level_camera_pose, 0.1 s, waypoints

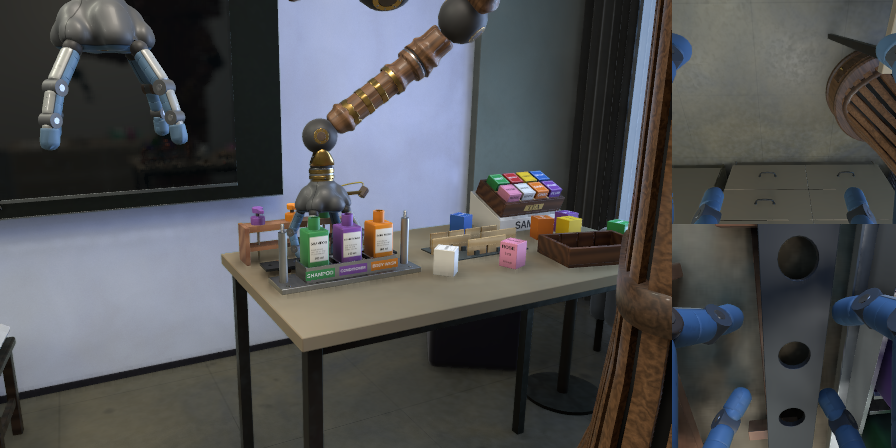R -27 392 1295, 4 100 -8, -35 -6 -93, 104, tips 0 -61 179, 68 0 179, 0 63 179, -61 0 179. L -317 59 807, 0 100 0, 34 0 94, 195, tips 0 110 179, 110 0 179, 0 -110 179, -110 0 179. Base. Camera 418, 0 24 97, 100 0 0
R493598574504600492465494407104t500500500i500500500m500500500r500500500 L421515452500600500534500594195t500500500i500500500m500500500r500500500 B500500500

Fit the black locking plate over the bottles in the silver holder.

R493598574504600492465494407094t500505500i501500500m500494499r505500500 L421515452501600500536499593195
